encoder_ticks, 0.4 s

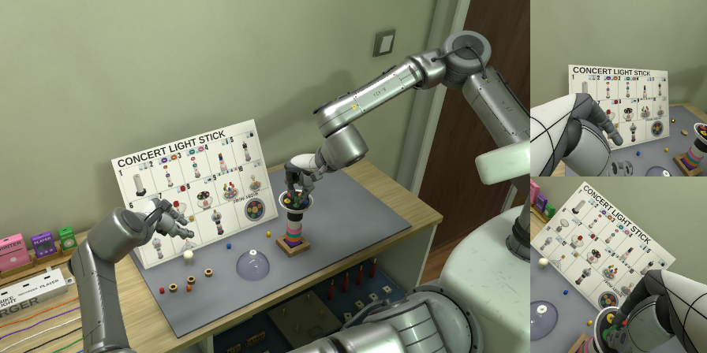R joints 113 41 -98 105 -109 63 -90, 586 16 207, 4 1 -100, 99 11 4, 1, tips 17 38 134, 17 62 136, 7 49 68, -11 47 60. L joints 36 81 -32 91 -55 50 -172, 608 322 246, -11 -69 -71, -99 16 0, 13, tips 15 -30 134, 16 -71 135, 7 -47 80, -11 -43 71. Torso joints 646. Base. Camera -137 686 986, 64 -50 -59, -60 -80 3
3333,2516,938,3243,811,2768,1026,1,17,38,134,17,62,136,7,49,68,-11,47,60,2454,2971,1687,3085,1423,2618,92,13,15,-30,134,16,-71,135,7,-47,80,-11,-43,71,646,0,0,2048

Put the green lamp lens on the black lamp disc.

3330,2513,928,3226,837,2754,1003,0,17,49,130,19,51,132,7,49,68,-11,47,60,2453,2971,1687,3085,1423,2618,92,13,15,-30,134,16,-71,135,7,-47,80,-11,-43,71,646,0,0,2048
